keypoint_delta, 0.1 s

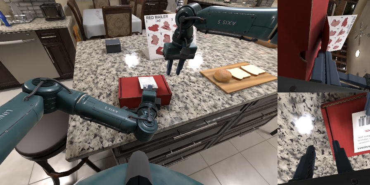R 150 283 435, -1 100 7, -100 0 -9, 32. L 49 338 387, 14 11 98, 3 -99 11, 0. Base. Head 0 43. Camera 1348, 0 68 73, 100 0 0

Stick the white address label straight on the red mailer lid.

R445506521500500502500500502 L501499500500505499500496500 B500500500
